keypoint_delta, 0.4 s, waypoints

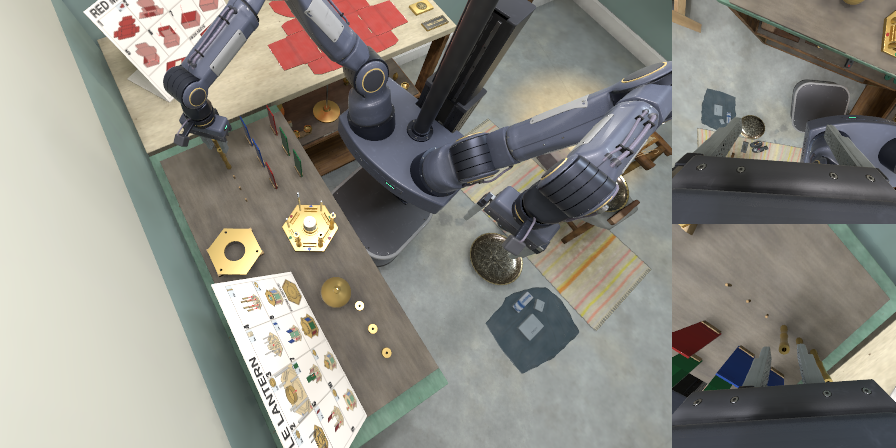R -299 774 503, 0 100 0, -97 0 26, 34. L 362 603 198, 0 100 0, -71 0 71, 110. Base. Camera 908, 5 94 33, 100 -5 0

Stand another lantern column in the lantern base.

R500531500467500509533500492 L500500500 B500500500
